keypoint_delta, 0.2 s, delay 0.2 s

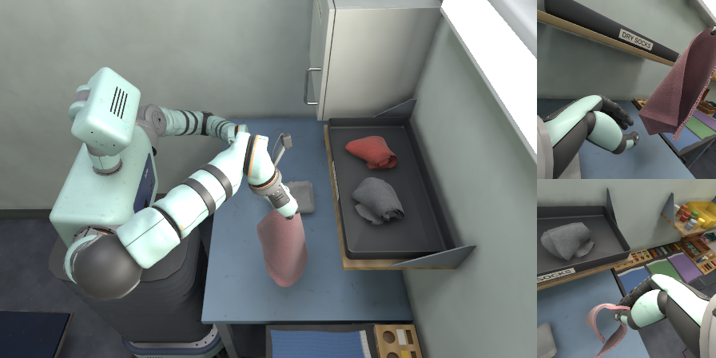R 27 657 462, 7 86 50, 51 40 -76, 0, tips 13 31 104, 18 40 105, 3 38 106. L -31 861 652, -8 47 -88, -100 0 9, 14, tips 14 -30 102, 18 -54 104, 3 -58 104. Base. Camera 1072, -2 77 63, 100 2 0

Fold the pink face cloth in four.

R500500500t503526488i498482491m502491494 L488503452491483490522482491t499511502i500495501m500497501 B500500500
